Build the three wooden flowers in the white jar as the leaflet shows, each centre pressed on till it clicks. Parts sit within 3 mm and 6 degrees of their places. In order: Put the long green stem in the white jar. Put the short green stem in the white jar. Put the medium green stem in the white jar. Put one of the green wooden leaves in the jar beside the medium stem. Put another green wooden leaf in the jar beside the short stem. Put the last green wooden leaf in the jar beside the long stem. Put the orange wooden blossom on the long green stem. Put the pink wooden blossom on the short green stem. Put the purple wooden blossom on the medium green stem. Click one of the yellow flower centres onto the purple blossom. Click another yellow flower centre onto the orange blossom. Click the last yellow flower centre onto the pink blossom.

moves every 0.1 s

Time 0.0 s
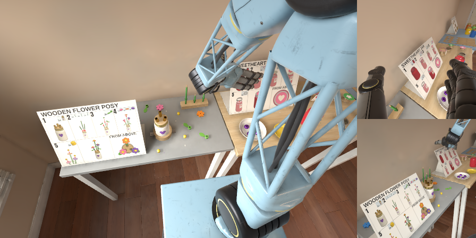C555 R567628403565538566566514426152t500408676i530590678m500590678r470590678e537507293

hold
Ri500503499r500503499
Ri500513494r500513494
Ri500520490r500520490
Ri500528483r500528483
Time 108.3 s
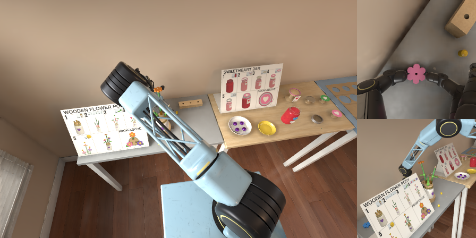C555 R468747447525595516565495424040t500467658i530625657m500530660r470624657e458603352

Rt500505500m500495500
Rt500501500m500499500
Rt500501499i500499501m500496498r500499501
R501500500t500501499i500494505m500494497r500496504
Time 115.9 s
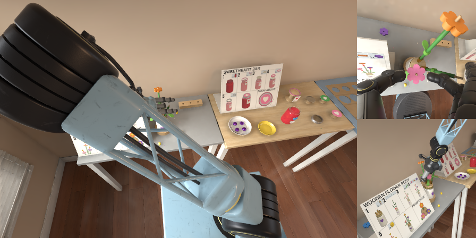C555 R467693393519587546595472512047t500464658i530620661m500534661r470618663e461541293

R499497498i500505496
R497493496r500505496
R495488493r500503497
R491483493499501500500r500502498
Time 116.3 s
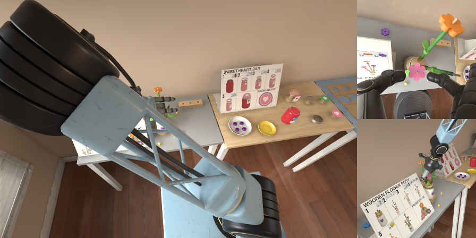C555 R466690392519587546595472512047t500464658i530625657m500534661r470622659e463539290

R485478496498502499500r500503497
R479474503496502498500
R472472510494503498500
R466473519493503498500r500504496
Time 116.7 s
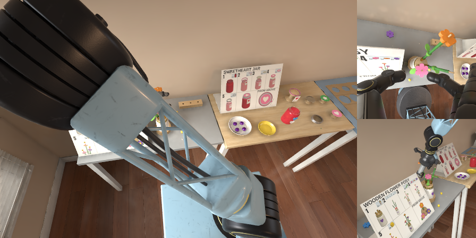C555 R457679393522588541595471510047t500464658i530625657m500534661r470622660e469534291

R462476528492501497500
R461484535491500498500r500504496
R462494540490499500500
R466506542490498501500
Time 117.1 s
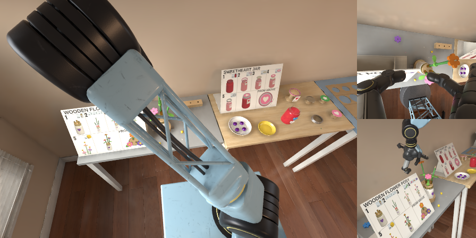C555 R442671404526592531594469512047t500464658i530625657m500534661r470622660e468539306

R471519542492498502500
R476532539494498504500
R483541536496498506500
R490548531498498507500
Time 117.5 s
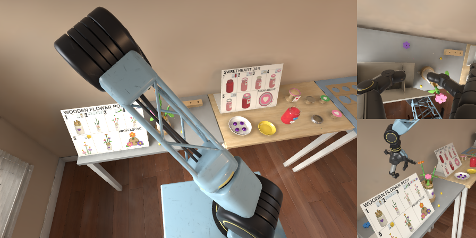C555 R429683423521596520595475519047t500464658i530625657m500534661r470622660e464555325

R494552526499498508500
R496555522501499508500
R498557520503500508500e501529528
R500558516504500508500
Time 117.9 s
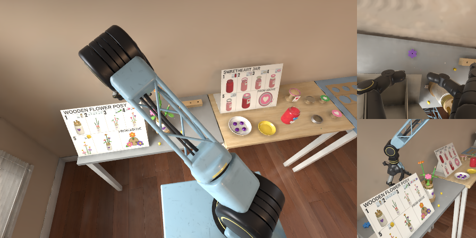C555 R426706433512597520597484520047t500464658i530625657m500534661r470622660e463570339

R501557514504500507500
R501554512505500507500
R501550510505500506500
R502543508504500505500
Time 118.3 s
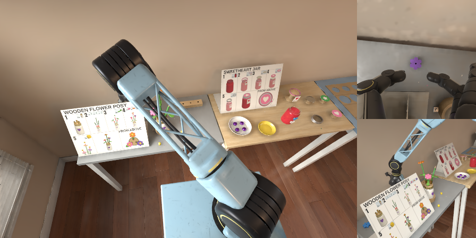C555 R426729439504597525598491519047t500464658i530625657m500534661r470622660e462583347

R502535506504500504500
R502526504503500503500
R502517502502500502500
R501509502
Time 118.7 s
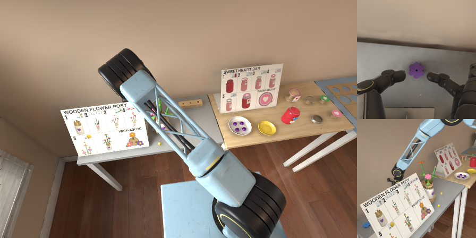C555 R426741441500596529598495518047t500464658i530625657m500534661r470622660e461591351

R501504500501500501500
hold
hold
hold
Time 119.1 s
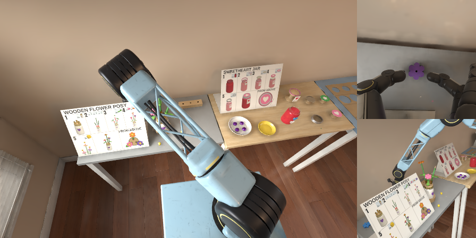C555 R426742441499596529598495518047t500464658i530625657m500534661r470622660e461591351

R500501501
R501503501
R502506502
R502508502
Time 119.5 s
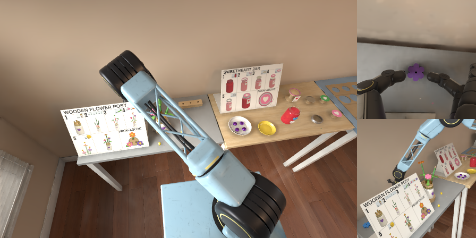C555 R427744442499596529598495518047t500464658i530625657m500534661r470622660e461592351

R501509501
R500508500
R500506500
R500504500
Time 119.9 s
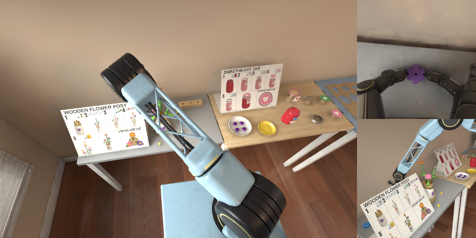C555 R427747442499596529598495518047t500464658i530625657m500534661r470622660e461595352

R500502500
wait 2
Rt500502500m500497499r500503497
Rt500504500m500496499
Rm500496500
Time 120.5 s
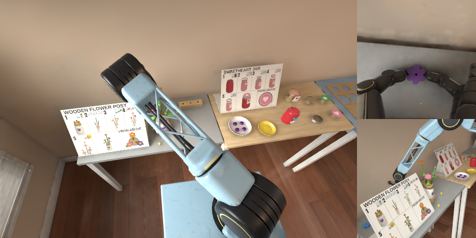C555 R427747442499596529598496518044t500465658i530625657m500532660r470621660e461596352

Rt500503500m500495500
Rt500506500m500495500
Rm500495500
Rt500501500m500499500
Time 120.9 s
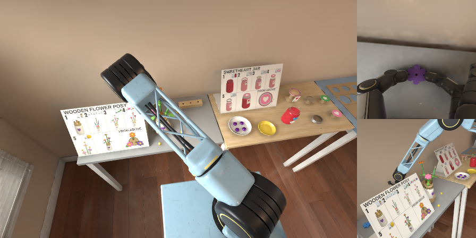C555 R427747442499596529598495518035t500469658i530625657m500528660r470621660e460596352

Rt500500499i500499501m500497498r500503497
Rt500502498i500494505m500493497r500499500
Rt500502499i500493506m500494498r500495504
R500498500t500503499i500493506m500494498r500493506
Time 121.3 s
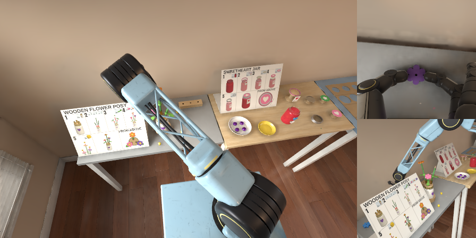C555 R427747442499596529598495518035t500469658i530619661m500527660r470618663e460596352

R500496500i500492506r500492506
R500491499t500504498i500492506m500493497r500493505
R502483499499499500500t500505498i500492506m500492497r500494504
R504473498498498499500i500492505r500494504
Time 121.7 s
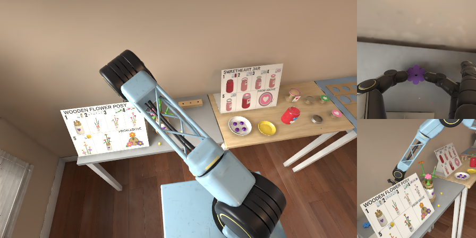C555 R427742442499596529598495520035t500469658i530611668m500527660r470610669e461592351

R507465496498497498500t500506498i500492505m500490497r500494504
R510458494497495497500t500504499i500493504m500493498r500494503
R511452493496494496500i500494503m500494498r500497501e519462497
R514449494495494496500m500493497r500498501e522461496
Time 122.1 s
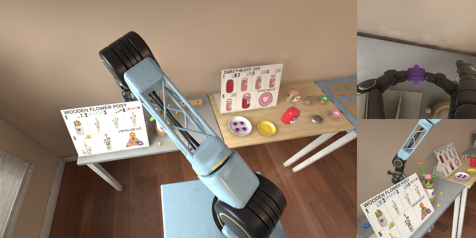C555 R431723439501597525596492527035t500469658i530602673m500527660r470603672e467577349

R517447494495494496500t500505498i500496502r500495502
R517446493496494496500t500506498i500495502m500492497r500494503
R518446492496495497500m500491496
R521447492496495497500i500496502r500495502
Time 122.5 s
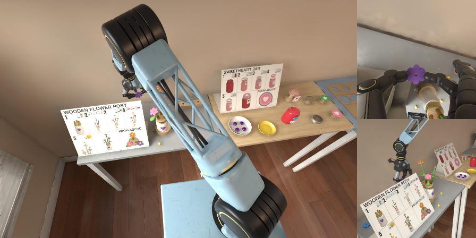C555 R439699435504598520593489536035t500469658i530596675m500527660r470598675e476560344

R524448491497496498500
R525450488499497498500t500506497
R527452485500497499500
R530455481501499501500
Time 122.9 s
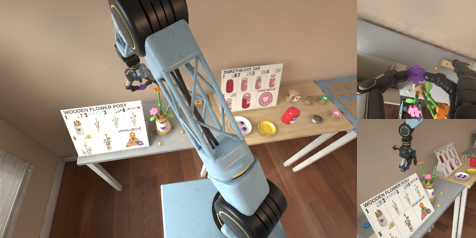C555 R450678429503598520590488541035t500469658i530595676m500527660r470595676e487543335

R533459478502501503500
R536466473502503504500t500505498i500499500m500492497
R538473469503504506500t500506497m500491496
R540483466504506508500
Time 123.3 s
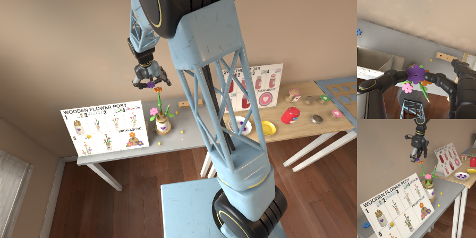C555 R466665417496597525593494536035t500469658i530594677m500527660r470595676e502525321

R542493464505507509500t500505498m500492497
R537502468504507509500t500503499i500501500m500495498
R530508475503507509500i500505498r500504498
R524511480502506508500i500507497r500507497
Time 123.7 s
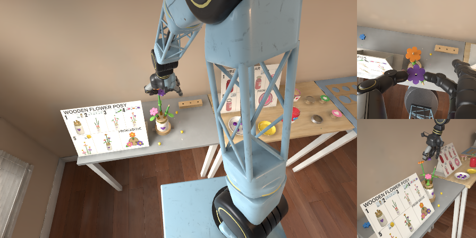C555 R480666404486593533596505526035t500469658i530597676m500527661r470596675e517516311

R521512482502505507500i500507496r500508496
R515511487502504505500i500506497r500506497
R511510491501503504500
R508510493500502504500
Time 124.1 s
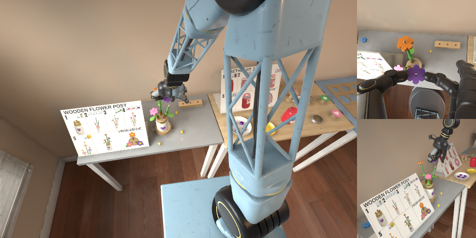C555 R486671399481591536597512521035t500469658i530604672m500527661r470603672e525514312

R509509493500502504500
R509509493501502504500
R507511493501502504500
R506512494500502503500
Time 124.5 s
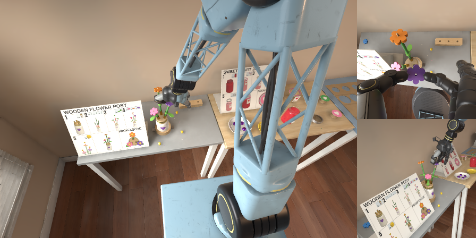C555 R489675396477590538597517518035t500469658i530604672m500527661r470603672e534515316

R503508497500501502500
R501505499
R500502500500500501500
hold
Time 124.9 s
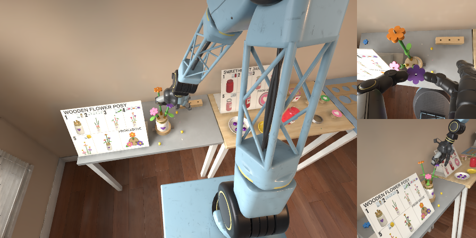C555 R490677395476589538597519517035t500469658i530604672m500527661r470603672e537516320

hold
hold
hold
R499500500498501500500
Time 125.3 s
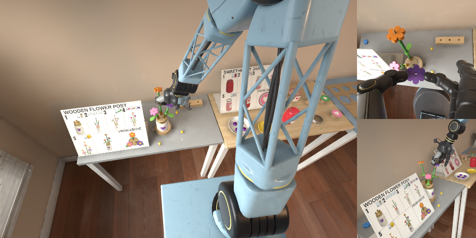C555 R490677395476589538597519517035t500469658i530604672m500527661r470603672e537516320

R497501500497501500500
R497501501
R499502501499500499500
R500503500
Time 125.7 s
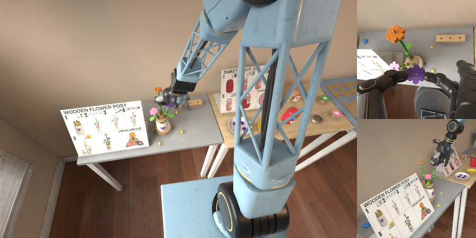C555 R489678395477591535597519516035t500469658i530604672m500527661r470603672e535516320

R498504500
R498505501
R499504501
R499504500
